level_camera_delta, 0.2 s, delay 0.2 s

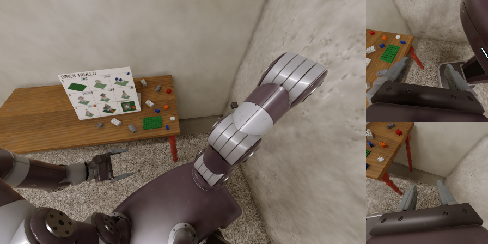R 230 595 430, -17 66 74, 84 -30 46, 52. L -243 588 182, 64 64 42, 31 28 -91, 94. Base. Camera 781, 0 83 55, 100 0 0

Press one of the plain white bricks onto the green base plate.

R411510544499490507500 L500500500500500500500
